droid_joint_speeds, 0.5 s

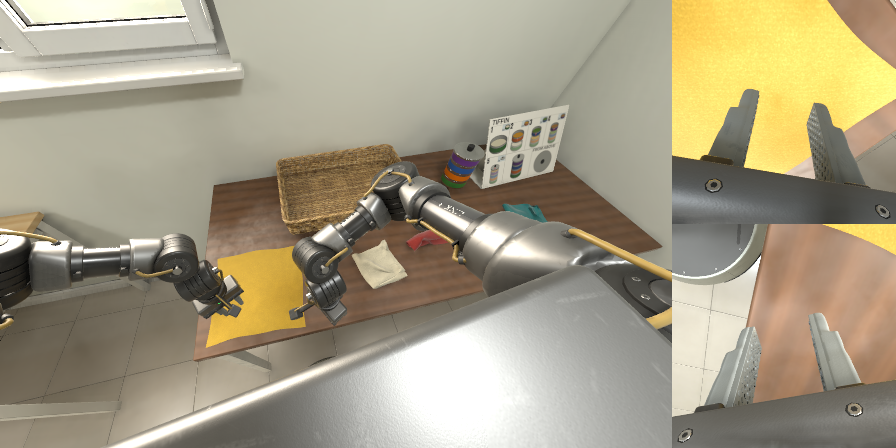R joints 66 6 -113 110 -74 -32 82, 316 -63 75, 2 0 -100, 92 39 2, 38. L joints 77 26 -122 103 -54 -20 7, 422 204 73, 1 -2 -100, -39 92 -2, 38. Torso joints 900. Base. Camera 120 -23 786, 56 -19 -81, -32 -95 0

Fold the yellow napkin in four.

[0.00, 0.01, 0.00, 0.00, 0.00, 0.00, -0.01, 0.65, 0.00, 0.00, 0.00, 0.00, 0.00, 0.00, 0.00, 0.65, 0.000, 0.000, 0.000, 0.444]
